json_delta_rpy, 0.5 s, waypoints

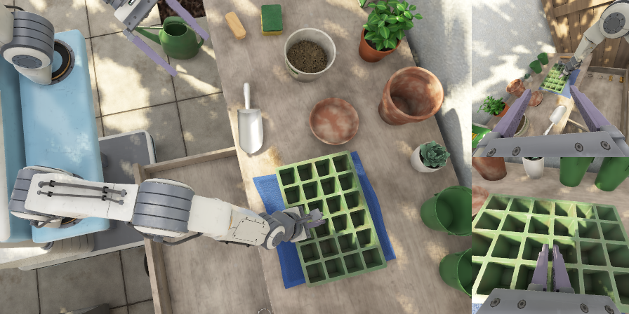R 895 -352 213, 68 2 -73, 3 -100 0, 7. L 642 -2 596, 59 -66 -47, -81 -54 -24, 80. Camera 660 -376 1232, 5 23 -97, 98 -21 0

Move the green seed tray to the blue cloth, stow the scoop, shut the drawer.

{"right": {"position": {"x": 0.2, "y": 0.1, "z": -8.2}, "rotation": {"roll": 0.0, "pitch": -0.2, "yaw": 0.0}, "grip": 0.08}, "left": {"position": {"x": -0.2, "y": 0.1, "z": 0.2}}}
